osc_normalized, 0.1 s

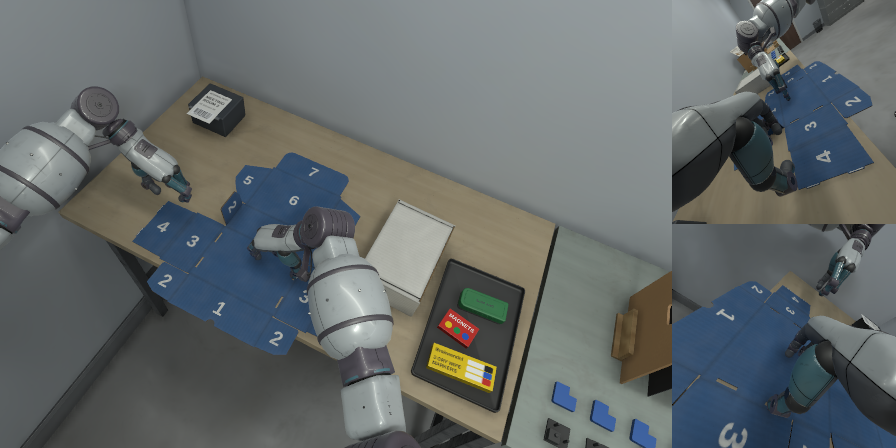R 702 57 22, 0 1 -100, -1 100 1, 55, tips 21 6 153, 21 108 154, 9 55 85. L 716 359 81, 2 -13 -99, -9 99 -14, 34, tips 23 -21 138, 24 -95 140, 8 -54 93. Base. Camera 284 -232 987, 52 18 -84, 45 -89 8

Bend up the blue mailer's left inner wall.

[0.000, 0.000, 0.000, 0.000, 0.000, 0.000, 0.14, 0.000, 0.000, 0.000, 0.000, 0.000, 0.000, 0.000, 0.000, 0.008, -0.047, 0.031, -0.111, 0.000, 0.000, 0.000, 0.43, 0.000, 0.000, 0.000, 0.000, 0.000, 0.000, 0.000, 0.000, 0.000, 0.000, 0.000, 0.000]
